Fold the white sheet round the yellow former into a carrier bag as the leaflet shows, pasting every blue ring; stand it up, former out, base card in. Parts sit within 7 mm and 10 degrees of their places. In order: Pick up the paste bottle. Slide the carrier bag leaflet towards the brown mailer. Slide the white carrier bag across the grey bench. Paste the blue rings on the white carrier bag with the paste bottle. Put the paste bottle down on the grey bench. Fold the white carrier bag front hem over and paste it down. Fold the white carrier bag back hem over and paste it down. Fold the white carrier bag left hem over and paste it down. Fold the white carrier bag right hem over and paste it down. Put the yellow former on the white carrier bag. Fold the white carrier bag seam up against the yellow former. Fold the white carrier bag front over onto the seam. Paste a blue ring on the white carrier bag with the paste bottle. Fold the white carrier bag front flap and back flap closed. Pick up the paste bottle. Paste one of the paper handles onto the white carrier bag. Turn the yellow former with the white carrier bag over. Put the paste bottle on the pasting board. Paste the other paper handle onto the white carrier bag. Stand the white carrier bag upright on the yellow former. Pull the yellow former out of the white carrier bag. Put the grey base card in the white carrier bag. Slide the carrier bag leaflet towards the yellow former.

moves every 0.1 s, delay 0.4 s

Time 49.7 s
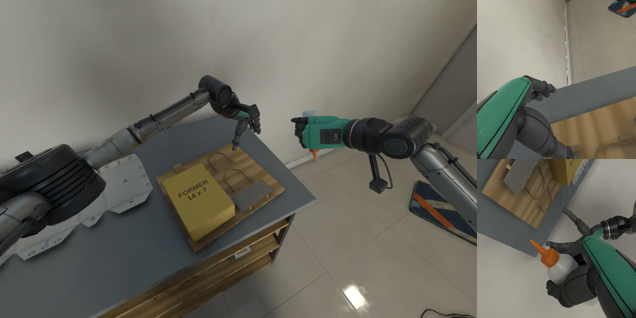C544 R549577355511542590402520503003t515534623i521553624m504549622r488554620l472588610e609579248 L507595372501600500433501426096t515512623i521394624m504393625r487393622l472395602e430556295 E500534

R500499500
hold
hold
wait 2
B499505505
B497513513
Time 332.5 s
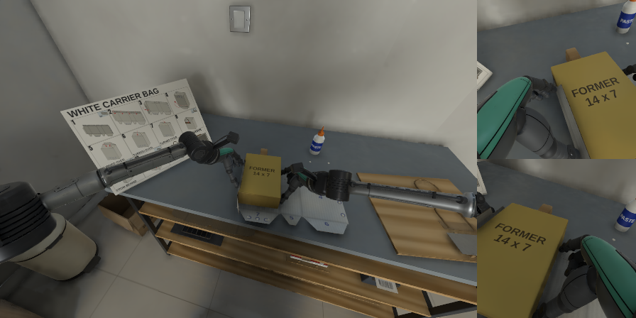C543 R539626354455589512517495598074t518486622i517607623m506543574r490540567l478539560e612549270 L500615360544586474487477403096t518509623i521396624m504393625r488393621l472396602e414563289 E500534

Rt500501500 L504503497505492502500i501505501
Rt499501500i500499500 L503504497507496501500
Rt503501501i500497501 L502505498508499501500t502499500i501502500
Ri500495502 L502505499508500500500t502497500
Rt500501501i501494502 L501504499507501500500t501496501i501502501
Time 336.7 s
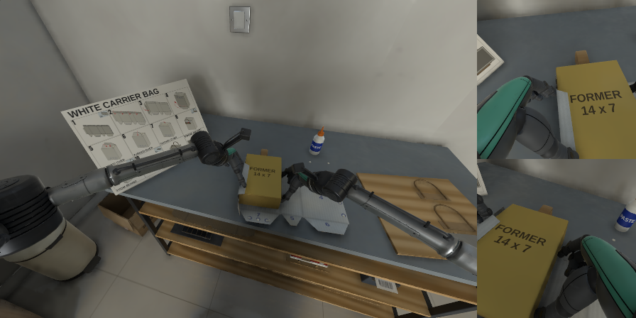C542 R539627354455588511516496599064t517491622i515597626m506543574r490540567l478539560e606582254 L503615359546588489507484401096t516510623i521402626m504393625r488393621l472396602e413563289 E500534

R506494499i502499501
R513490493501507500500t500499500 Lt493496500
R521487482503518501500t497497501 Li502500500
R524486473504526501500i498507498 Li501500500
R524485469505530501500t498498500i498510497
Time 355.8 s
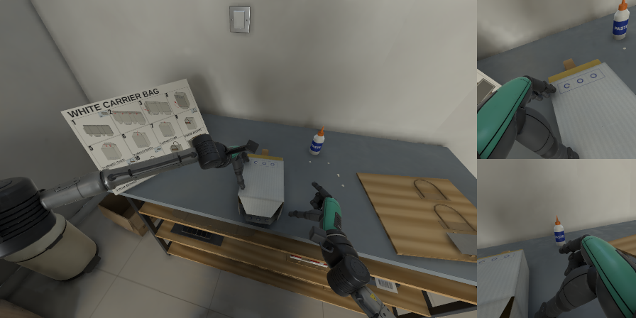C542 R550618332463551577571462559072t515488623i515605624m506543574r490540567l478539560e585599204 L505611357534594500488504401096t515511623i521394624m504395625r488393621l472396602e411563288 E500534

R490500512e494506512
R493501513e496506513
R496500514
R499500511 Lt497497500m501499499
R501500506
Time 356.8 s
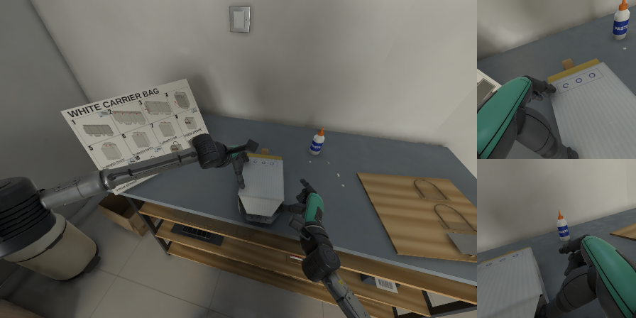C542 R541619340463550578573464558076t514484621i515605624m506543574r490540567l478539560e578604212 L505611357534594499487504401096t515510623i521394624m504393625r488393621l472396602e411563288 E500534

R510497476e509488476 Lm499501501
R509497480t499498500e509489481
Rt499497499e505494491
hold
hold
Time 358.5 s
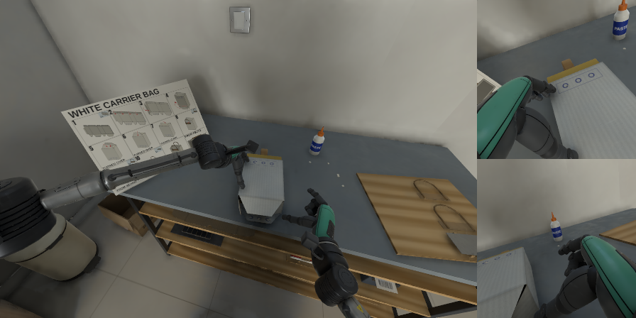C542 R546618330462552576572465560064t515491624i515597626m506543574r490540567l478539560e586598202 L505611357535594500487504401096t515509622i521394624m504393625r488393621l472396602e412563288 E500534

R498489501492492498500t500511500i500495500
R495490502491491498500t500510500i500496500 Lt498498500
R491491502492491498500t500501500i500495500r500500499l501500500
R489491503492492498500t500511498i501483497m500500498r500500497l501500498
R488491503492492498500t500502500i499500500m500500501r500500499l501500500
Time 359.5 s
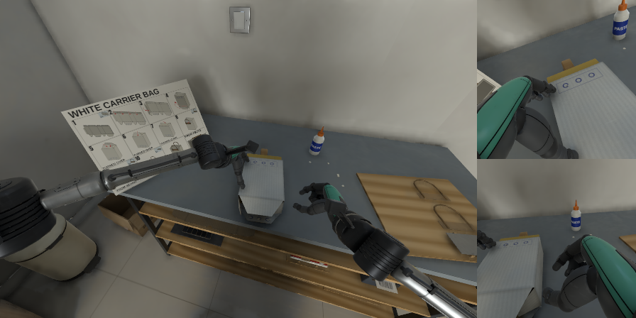C542 R543607328448573545549482586020t515521624i515569625m506543574r490540565l479539559e614580224 L505611357534594500487505401096t516510622i521394624m504393625r488393621l472396602e411563288 E500534

R489498505492492498500 Lt497498500
R489501506492492499500
R489504507492492499500
R489506507492492498500 Lm499502501
R490508507492492498500
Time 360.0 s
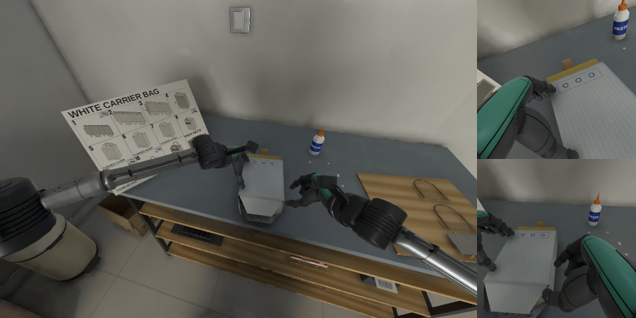C542 R535604330445580524534496594024t515519624i515574625m506543574r490540566l479539559e615577236 L505611357534594500487504401096t516510622i521394624m504394625r488393621l472396602e411563288 E500534

R491510507492492498500
R493510506493494500500
R497509505493497503500
R500507503493500504500
R501506502493501505500
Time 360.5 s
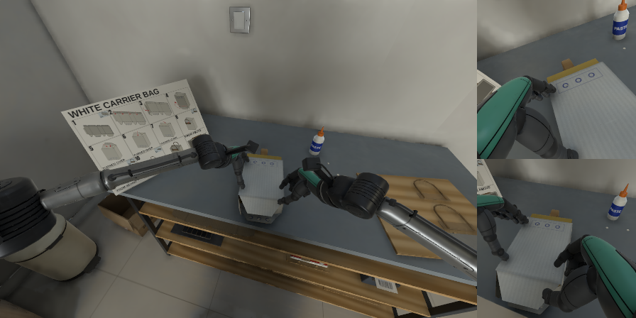C542 R530608332445584503520509598024t515519624i515574625m506543574r490540566l479539559e611579246 L505611357534594500487505401096t516510622i521394624m504394625r488393621l472396602e411563288 E500534

R501505501495501504500
Lm500502500
R500504500498500500500
hold
hold
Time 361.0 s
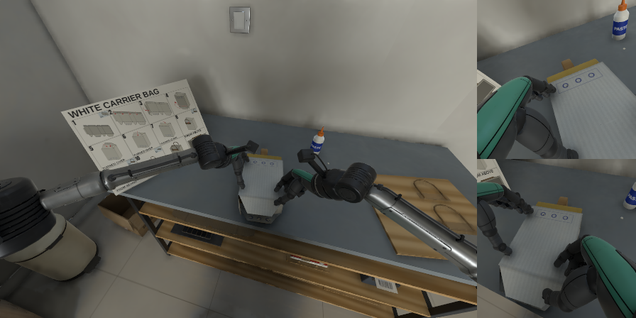C542 R529611334440580493517521596024t515519624i515574625m506543574r490540566l479539559e610580249 L505611357534594500487505401096t515510622i521394624m503394625r488393621l472396602e411563288 E500534

Ri499502500
hold
hold
hold
Ri498502501
Lm501503501
Ri498503501
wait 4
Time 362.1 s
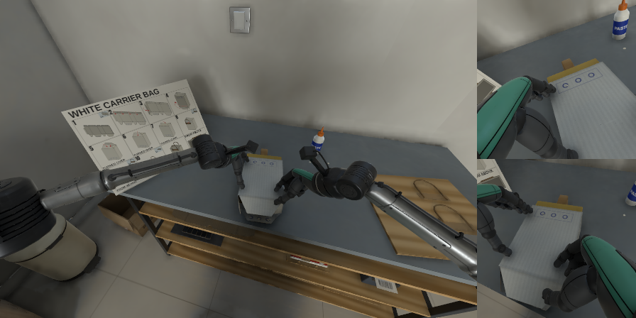C542 R529611334440579493517522596024t515519624i515574625m506543574r490540566l479539559e610580249 L505611357534594500488505401096t515510622i521394624m504394626r488393621l472396602e411563288 E500534

Ri499504500
hold
Ri498504500 Lm500503501
hold
hold
hold
hold
Ri499504500
hold
Ri499505501
hold
hold
hold
Lm500503500
hold
Ri498505500
hold
hold
hold
hold
Lm500502501
hold
hold
Ri498505500
hold
hold
Ri499506501
hold
Lm500501500
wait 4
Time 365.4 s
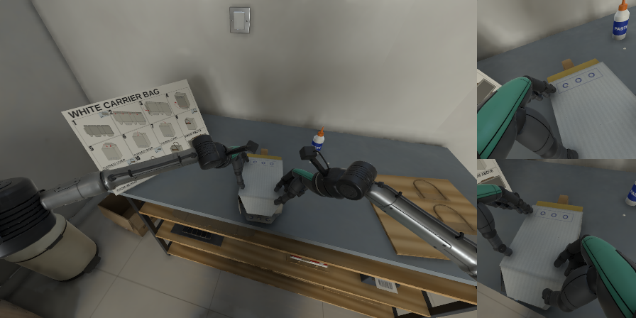C542 R529611334440579493517522596024t515519624i515574626m506543574r490540566l479539559e610580249 L505611357534594500487505401096t515509622i521394624m504394625r488393621l472396602e411563288 E500534

hold
hold
hold
hold
Ri498506500
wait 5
Lm500501501
L499505500
L496499501
L491494501501499499500
L483497497506492492500t498500501
L475505491512485485500t501503501m500499499
L472510485515482481500t502504501
L474511483516482480500
L480514480516481480500
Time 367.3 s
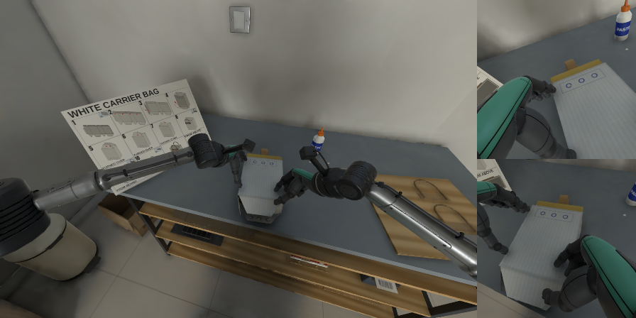C542 R529611333439579492517522596024t515519624i515573625m506543574r490540566l479539559e610580249 L501610356538592505492508401096t513508622i521394624m504395626r488393621l472396602e407564285 E500534

Ri498506501 L485516476515481480500
L488516473516481480500e503537453
L491516474515482481500
L503512482510489488500
L514506492504496495500
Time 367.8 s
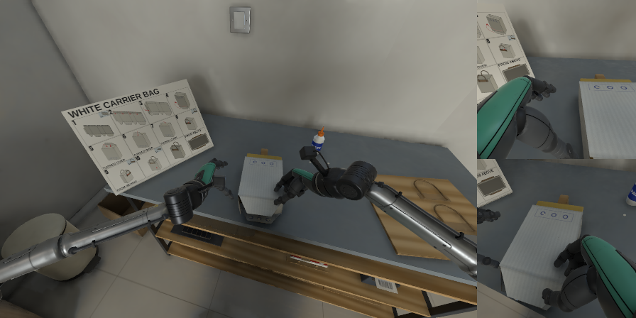C542 R529611333439579492517522596024t515519624i515574625m506543574r490540566l479539559e610580249 L490615348558568544532530410096t515512623i521394624m504394625r488393621l472396602e397582261 E500534

L518503500
L517503504
Ri498507500 L514501507
L511501509
L508500511
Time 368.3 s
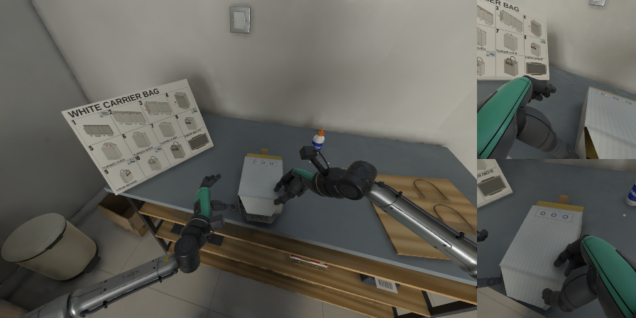C542 R529611333440579492517522596024t515519624i515574626m506543574r490540566l479539559e610580249 L493619342560550563552535422096t515512623i521394624m504394625r488393621l472396602e403593251 E500534

L506500512
L503500508t501500500
hold
hold
L500500499
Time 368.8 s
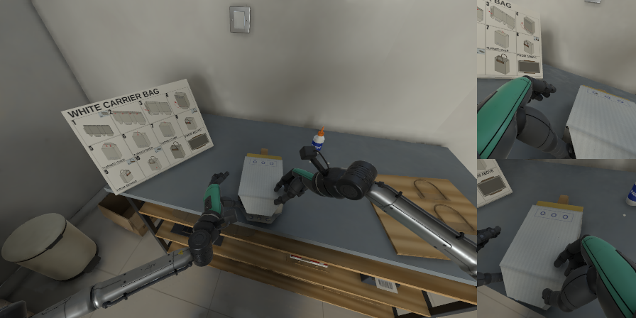C542 R529611333440579492517522596024t515519624i515574625m506543574r490540566l479539559e610580249 L497619346560550562552535422096t515512623i521394624m504394625r488393621l472396602e409595254 E500534

L496500493e494497498
L491499485e487495493
L485498481e482494488
L483497481e482493486
L489498488e488494491
hold
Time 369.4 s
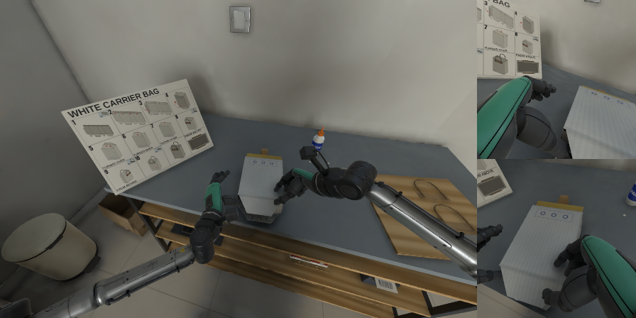C542 R529611333439579492517522596024t515519624i515574625m506543574r490540566l479539559e610580249 L496619344560550563552535422096t516513623i521394624m504394625r488393621l472396602e406594253 E500534

hold
Ri498507501
hold
hold
L499500501
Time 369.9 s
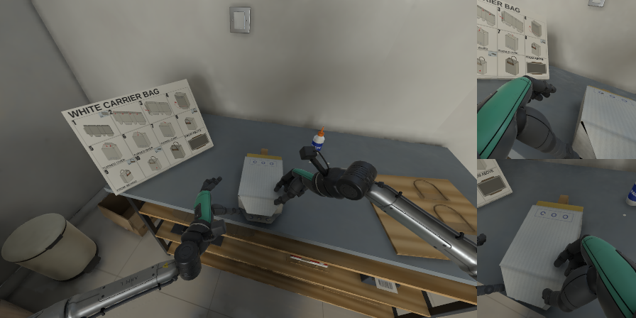C542 R529611333440579492517522596024t515519624i515574625m506543574r490540566l479539559e610580249 L491618338560550562552535422096t516512623i521394624m504394625r488393621l472396602e401592249 E500534

L499500502
Ri498508500
hold
hold
R501497500 L494501497
R502488500 L487501494
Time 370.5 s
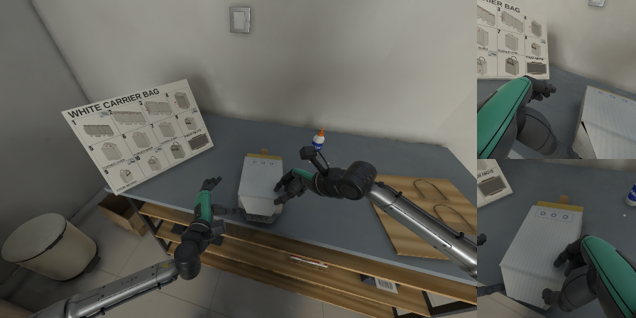C542 R529611333439579493517522596024t515519624i515574626m506543574r490540566l479539559e610580249 L491618339560550562552535422096t515512623i521394624m504394625r488393621l472396602e401592249 E500534

R508476499 L481500494
R513470498i501495500 L479499494
R510479498i502493500 L486499495
L495500498
hold
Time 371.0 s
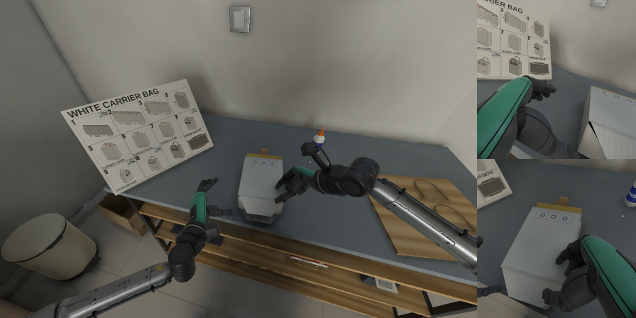C543 R531604333440579492517523596028t515519624i513582626m506543574r490540566l479539559e611578249 L485618336560550562552535422096t515512623i521394624m504394625r488393621l472396602e397590246 E500534

hold
hold
Rt500497501i500504501m500500504
Rt500487501i501513501m499502519r500498511l501498505
Rt500477500i503522500m498522541r498512541l501500525
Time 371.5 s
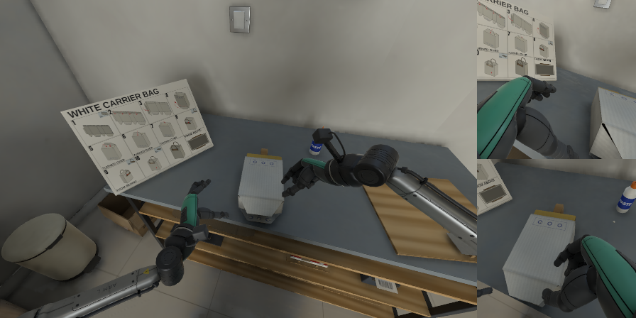C543 R533600332440579492517523596025t515519624i515575626m506543574r490540566l479539559e613575249 L482618335560550562552535422096t515512623i521394624m504394625r488393621l472396602e394588245 E500534

Rt500474498i505523498m498555544r497542553l497523545
R500499500t500481497i503513498m499552528r497564538l490556538
Rt500491498i503508498m500534507r500546514l492557517
Rm500517500r501522500l496539497
Rr500511498l500516494
Rl501507496
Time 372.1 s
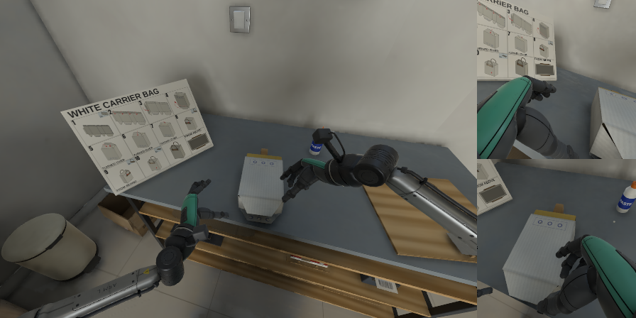C543 R533600333440579492517523596090t515491624i520602625m504590626r487579622l475563607e613576249 L482618336560550562552535422096t515512623i521394624m504394625r488393621l472396602e394588245 E500534

R502500503t500507502i500497501m500497500r500499499l501497502 L500500501499501500500
R513499518t500513501i500492501m500491499r500490500l501491504 L498500504498507501500
R525498536t500515501i500489501m500489500r500488500l500490504 L497500508496513501500
R532497545i500488500m500488500r500490500 L496499510494516501500
R532498546t500503500i500497500m500498500r500496500l500499501 L496500509494517501500e484475512
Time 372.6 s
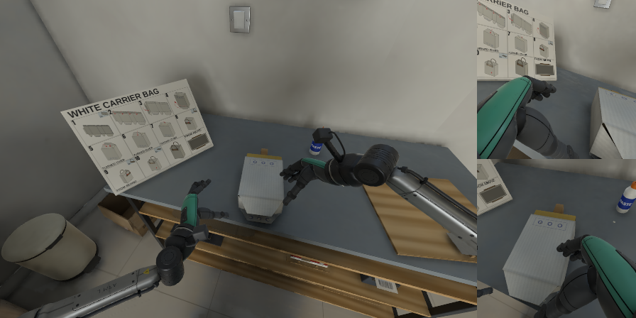C542 R533600333440579492517523596096t515488623i521606624m504606626r487605622l472602604e613575249 L482618336560550562552535422096t515512623i521394624m504394625r488393621l472396602e394588245 E500534

R532497545t500514500i500492501m500494500r500497500l500500501 L496499509494518501500
R529494544502500501500t500501500i500499500m500499500 L496499509494518502500
R515477536507499510500t500509500i500495500m500497500r500499500 L496499509495518502500
R501460529513498519500t500494500i500501500 L496500509495517501500
R501455527518501523500 L497499509494517501500
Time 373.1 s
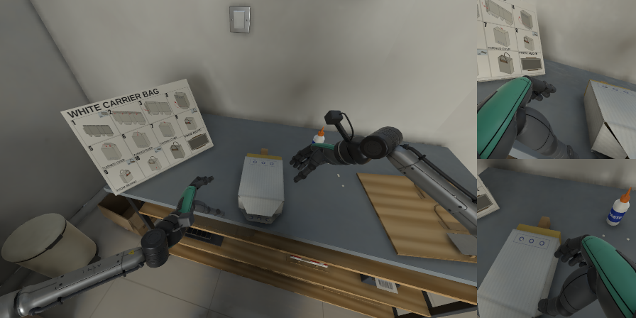C542 R549599354439579491517524596070t515507625i521591626m504593625r487591622l472593608e608575259 L481619339573556538527527408096t515512623i521394624m504394625r488393621l472396602e387577250 E500534

R508461530520507523500i500501500e493511497 L497499509494517501500
R520478532519515521500 L497499510495517501500
R530496532517521518500 L497500510495517502500
R537515528514524513500 L497500510494517502500
R540529524511526509500 L497499510495516502500
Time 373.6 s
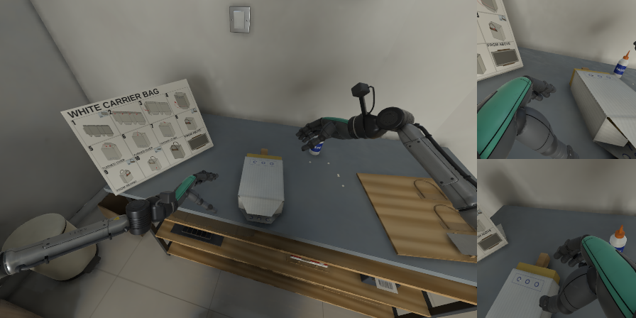C542 R553581373418557509513504599069t515506625i521589626m504590625r487590622l472590609e603577264 L480619343580560507495518402096t515512623i521394624m504394625r488393621l472396602e385565260 E500534

R540538518507525506500 L498499506497511501500
R539542513505524503500
R538545509503522501500 L500500499
R537546507501521500500
R536547505499521498500
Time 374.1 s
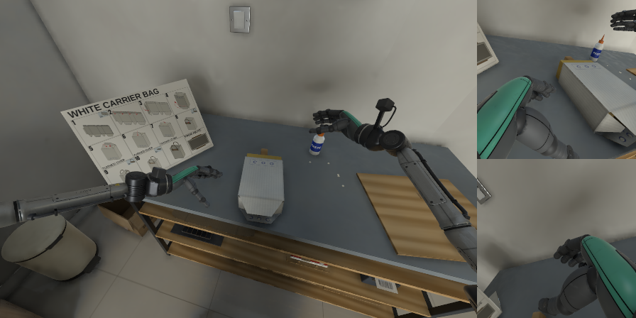C543 R571588388422533553552489585070t515505625i521589626m504590625r487590622l472590609e597588258 L479619346576561480468510406096t515512623i521394624m504394625r488393621l472396602e389555273 E500534

R533545502498520498500
R521530500498513499500
hold
R501501500
hold
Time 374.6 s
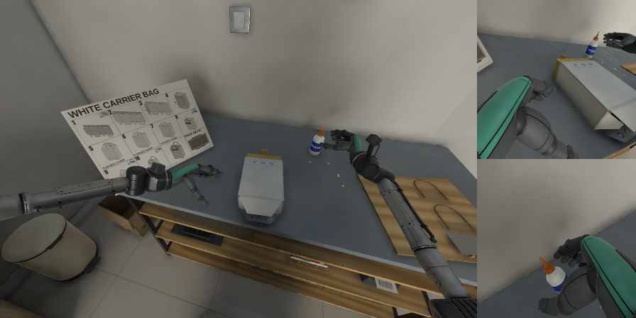C542 R592611393447532578579487560070t515505625i521589626m504590625r487590622l472590609e583597257 L479619346576561480467510406096t515512623i521394624m504394625r488393621l472396602e390554273 E500534

hold
hold
hold
L501499499
hold
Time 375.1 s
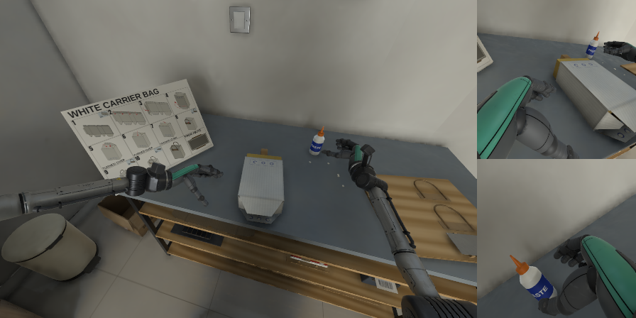C542 R594614393450533580582487556070t515505625i521589626m504590625r487590622l472590609e580598258 L479619346576561480467510406096t515512623i521394624m504394625r488393621l472396602e390554274 E500534

hold
hold
R491506514
R483512528
R479512533
R480509531500500499500
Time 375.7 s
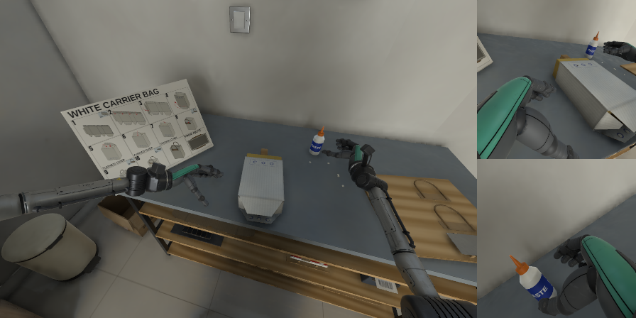C542 R593614393450533580582487556070t515505625i521589626m504590625r487590622l472590609e580598258 L479619346576561480467510406096t515512623i521394624m504394625r488393621l472396602e389554274 E500534

R480506529
R483504526500500500500
R491502516
R500500506
hold
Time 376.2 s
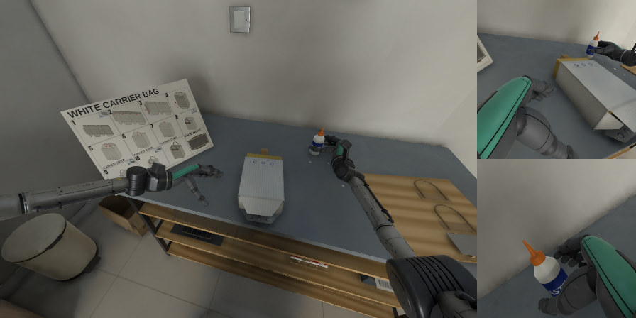C543 R584619408450533580581486556070t515505625i521589626m504590625r487590622l472590609e578588275 L479619346576561480467510406096t515512623i521394624m504394625r488393621l472396602e390554273 E500534

Rt500501500m500497500r500497500l500498500
Rt500503500i500497500m500495500r500495500l500496500
Rm500495500r500495500l500497500
Rt500503500m500495500r500495500l499501499
Rt500503500i500497500m500495500r500495500l499503498
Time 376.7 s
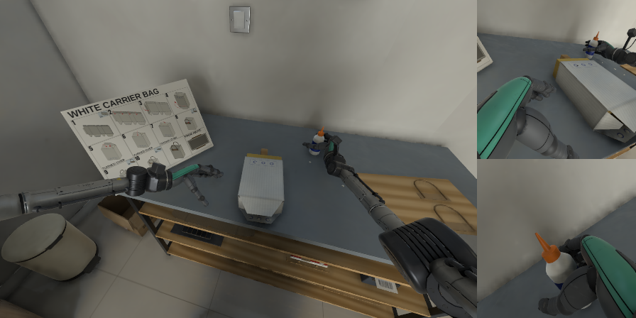C542 R582620412450533580582486556069t515505625i521589626m504589625r487589622l473589609e576581281 L479619346576561480467510406096t515512623i521394624m504394625r488393621l472396602e389554274 E500534

Rt500503500m500495500r500495500l499503498
Rt500503500i500497500m500495500r500495500l499508498
Rt500503500i500496500m500495500r500495500
Rt500503500m500495500r500495500
Rt500504500i500496500m500495500r500495500
